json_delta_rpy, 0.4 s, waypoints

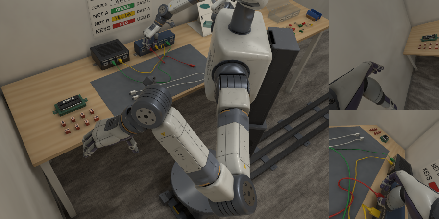R 434 -532 71, 2 3 -100, 77 64 3, 24, tips 15 27 124, 24 66 125, 6 66 125, -10 41 63, -22 40 57. L 396 483 478, 0 0 -100, -100 0 0, 96, tips 15 12 123, 21 -106 124, 4 -106 125, -13 -107 122, -28 -104 102. Base. Camera 243 875 1097, 4 -66 -75, -99 -10 4

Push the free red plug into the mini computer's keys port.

{"right": {"position": {"x": -20.7, "y": 14.6, "z": 18.3}, "rotation": {"roll": -1.4, "pitch": 1.3, "yaw": 19.5}, "grip": 0.14, "thumb": {"thumb_x": 0.1, "thumb_y": 6.2, "thumb_z": -1.0}, "index": {"index_x": -0.5, "index_y": -4.0, "index_z": 0.0}, "middle": {"middle_x": 0.0, "middle_y": -5.0, "middle_z": 0.0}, "ring": {"ring_x": 0.0, "ring_y": -1.0, "ring_z": 3.6}, "little": {"little_x": 1.1, "little_y": -1.0, "little_z": 2.6}}, "left": {"position": {"x": 0.2, "y": 0.0, "z": -0.1}}, "base": {"forward": 0.1, "left": 0.1, "turn_left": 0.0}}
